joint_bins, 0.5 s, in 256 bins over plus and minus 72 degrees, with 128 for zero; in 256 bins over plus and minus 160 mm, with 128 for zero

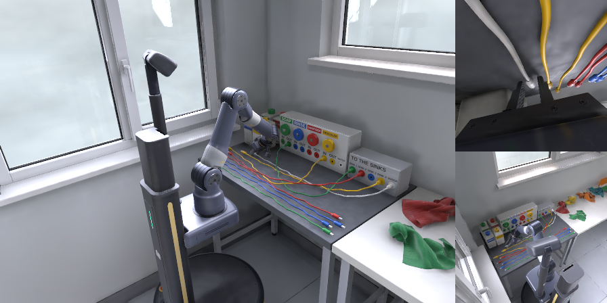R joints -4 36 94 53 58 -116, 493 184 16, 3 68 -73, -100 4 0, 29. Torso joints 369. Base. Camera -574 -1113 812, 51 75 -42, 81 -59 -6

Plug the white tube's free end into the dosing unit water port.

128 128 128 128 128 128 0 128 128 128 128
